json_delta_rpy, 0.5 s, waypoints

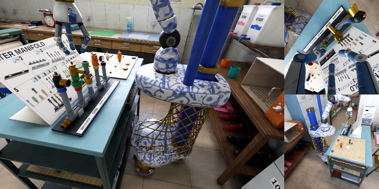R 429 286 1073, 4 1 -100, 97 22 4, 44, tips 0 -30 147, 25 15 147, -26 15 147. Base. Camera 98 754 1235, 9 -81 -58, -99 -16 6

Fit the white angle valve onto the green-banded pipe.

{"arm": {"position": {"x": 36.6, "y": -185.1, "z": -39.4}, "rotation": {"roll": -0.6, "pitch": 0.8, "yaw": 0.7}, "grip": 0.35, "thumb": {"thumb_x": 0.0, "thumb_y": -2.0, "thumb_z": 0.1}, "index": {"index_x": 3.7, "index_y": 1.2, "index_z": -0.1}, "middle": {"middle_x": -2.4, "middle_y": 1.3, "middle_z": -0.1}}, "base": {"forward": 0.1, "left": 0.1, "turn_left": 0.0}}
